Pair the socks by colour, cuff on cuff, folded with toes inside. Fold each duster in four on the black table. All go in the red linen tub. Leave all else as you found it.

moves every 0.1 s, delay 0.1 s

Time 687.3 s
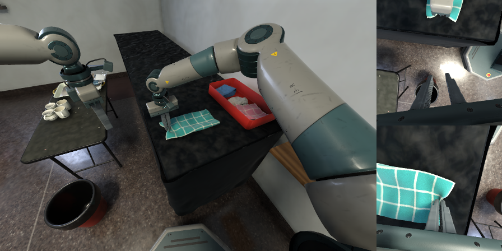C546 R474629368504600502409505458004e546529342 L423593340500600500564500424034e359511285 E494546

R509467502
R512468503500501501500
R515470504499501502500
R518472506
R521473507
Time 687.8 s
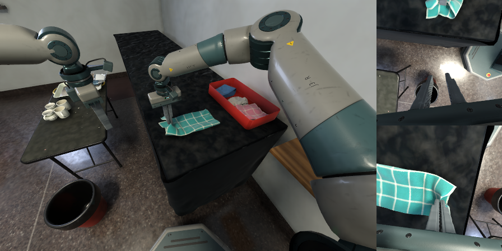C546 R478617370502600501409503458002e551523341 L423593340500600500564500424034e359511285 E494546

R524476508499500502500
R526477509e524489497
R529479509
R530481510499501501500
R532484511499501501500
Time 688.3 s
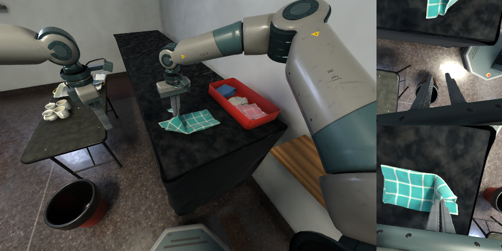C546 R487609373500600500409500458002e561518340 L423593340500600500564500424034e359512285 E494546

R533486512499501502500
R535489512
R536492512
R536495512499500501500
R536498512499500502500
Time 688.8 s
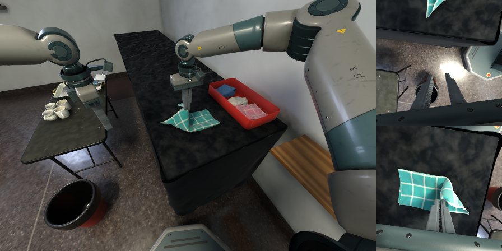C546 R500604378498600499409498459002e572517338 L423593340500600500564500424034e359512285 E494546

R535501512
R535504512500501502500
R534507512
R533509512500501501500
R531512511499501501500
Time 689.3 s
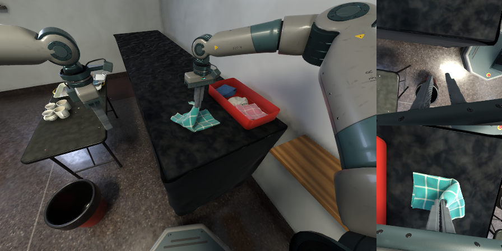C546 R513606383496600498408496460002e583519337 L423593340500600500564500424034e359512285 E494546

R529514510499501502500
R528517509e516513499
R525520508500500502500
R523521507500500502500
R519523506
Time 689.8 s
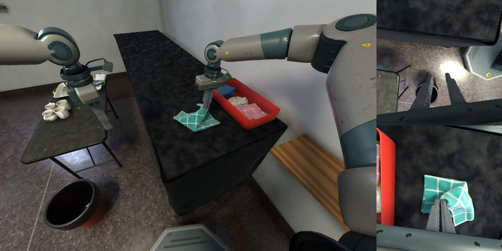C546 R523612387494600497408494461002e591524336 L423593340500600500564500424034e359512285 E494546

R516525505499501502500
R513527504
R510527503
R507527502500500502500
R504519501
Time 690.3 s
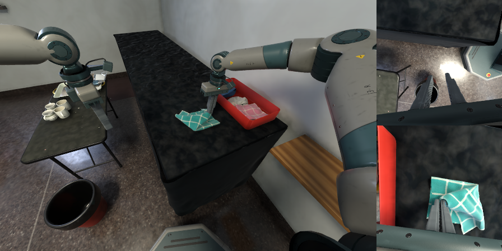C546 R528621389492600496408491462002e595530336 L423593340500600500564500424034e359512285 E494546

hold
hold
R501500499
hold
hold
R502500500500500498510
